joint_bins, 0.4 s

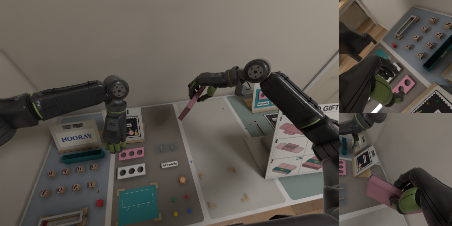R joints 46 51 -36 103 89 -61 -19, 505 -168 1026, 9 29 -95, 56 78 29, 14, tips 16 37 123, 20 66 125, 4 66 124, -12 66 122, -27 65 109. L joints 82 31 -94 94 100 -103 -126, 413 160 929, 21 6 -98, 95 -23 19, 43, tips 15 -18 124, 21 -76 125, 4 -76 125, -13 -77 121, -27 -78 109. Torso joints 459. Base. Head -7 49. Camera 101 -11 1425, 65 -8 -76, -12 -99 0

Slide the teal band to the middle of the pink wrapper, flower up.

129 129 126 128 129 129 128 1 128 128 128 128 128 128 128 128 128 128 128 128 128 128 128 145 167 106 124 139 132 125 115 128 128 128 128 128 128 128 128 128 128 128 128 128 128 128 128 128 128 128 128 128
